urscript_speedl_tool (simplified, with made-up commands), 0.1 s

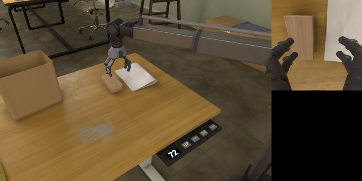R -92 606 971, 1 100 0, 86 -1 50, 95, tips 18 -57 147, 18 54 146, -18 54 147, -18 -54 146. Camera 1515, 1 61 79, 100 -1 0

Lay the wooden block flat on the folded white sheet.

speedl(in_tool([0.000, -0.089, 0.002, 0.02, 0.02, 0.09]), a=5)
rq_move(92)
set_thumb([0.000, 0.038, 0.010])
set_index([0.000, -0.115, 0.009])
set_middle([0.000, -0.115, 0.010])
set_ring([0.000, 0.118, 0.009])
